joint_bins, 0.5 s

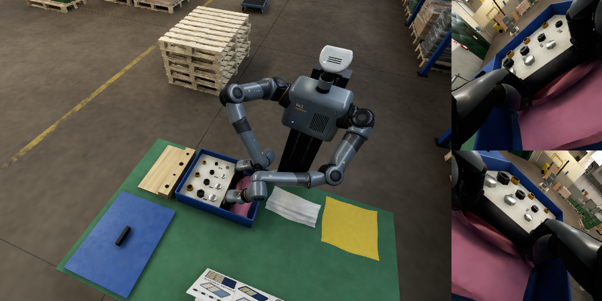R joints 100 50 -122 112 -105 81 -22, 429 -210 878, 1 -4 -100, 25 -97 4, 0, tips 17 43 124, 25 58 124, 6 53 126, -13 49 121. L joints 56 7 -53 67 62 -57 -22, 591 -169 877, 1 -3 -100, -24 97 -4, 0, tips 17 -47 123, 25 -61 124, 6 -61 124, -13 -56 121. Torso joints 683. Base. Camera 1149 80 1985, -58 -31 -76, -51 86 3

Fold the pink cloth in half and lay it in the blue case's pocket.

126 105 124 119 125 151 142 1 128 128 128 128 128 128 128 128 128 128 128 128 112 131 137 136 136 151 111 0 128 128 128 128 128 128 128 128 128 128 128 128 128 128 128 128
